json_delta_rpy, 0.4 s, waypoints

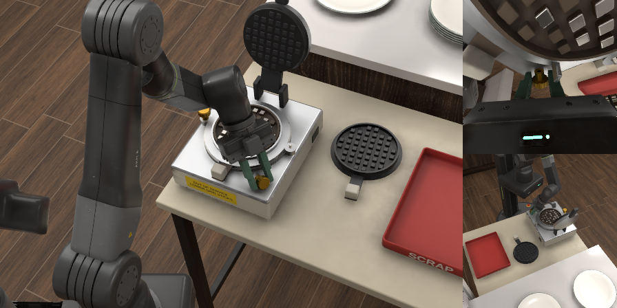R 371 -266 857, -42 -28 -86, 55 -84 0, 29. Base. Camera -493 -367 2047, 61 11 -78, 6 -99 -9

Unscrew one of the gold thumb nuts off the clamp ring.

{"arm": {"position": {"x": -1.5, "y": -1.0, "z": -0.6}, "rotation": {"roll": 0.1, "pitch": -0.1, "yaw": 0.0}, "grip": 0.00}, "base": {"forward": -1.0, "left": -0.6, "turn_left": 0.0}}
